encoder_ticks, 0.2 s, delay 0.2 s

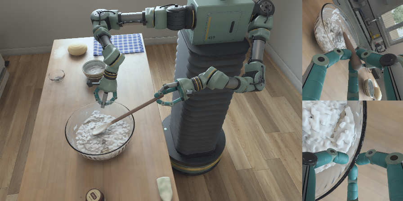R joints 101 105 -110 120 -147 89 2, 314 -610 1029, 27 -33 -91, -95 7 -31, 12, tips 0 -16 133, 11 6 133, -11 6 133. L joints 53 -13 -61 88 -142 49 -18, 430 -366 1162, 12 -96 -23, 3 -23 97, 11, tips 0 16 147, 11 -5 146, -11 -5 146. Torso joints 479. Camera 1132 -502 1891, -68 10 -72, 14 99 0
3202,3247,796,3419,373,3059,2066,12,0,-16,133,11,6,133,-11,6,133,2646,1901,1356,3048,438,2608,1841,11,0,16,147,11,-5,146,-11,-5,146,479

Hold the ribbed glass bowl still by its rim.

3202,3247,796,3418,374,3058,2066,0,0,-13,132,8,5,132,-3,2,132,2635,1872,1363,2948,536,2582,1801,0,0,2,141,-1,3,138,0,2,140,479
